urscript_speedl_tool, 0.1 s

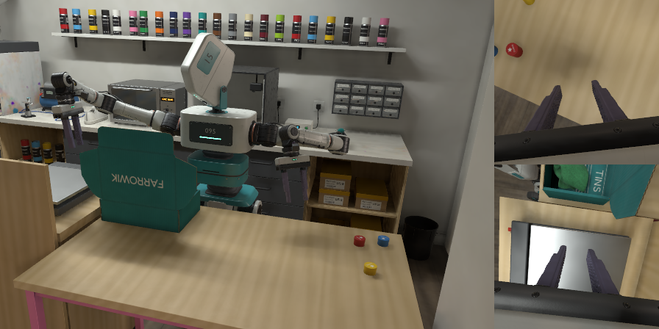R -689 465 1588, 14 99 -4, -26 0 -97, 40. L 218 609 1431, 16 93 -35, -96 6 -27, 59. Base. Camera 747, 1 32 95, 100 -4 0

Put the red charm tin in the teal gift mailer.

speedl(in_tool([0.000, 0.000, 0.000, 0.00, 0.00, 0.00]), a=5) # right
rq_move(175) # right
speedl(in_tool([0.078, -0.160, 0.084, 0.06, 0.17, -0.25]), a=5) # left
rq_move(138) # left
set_base([0.000, 0.000, 0.00])
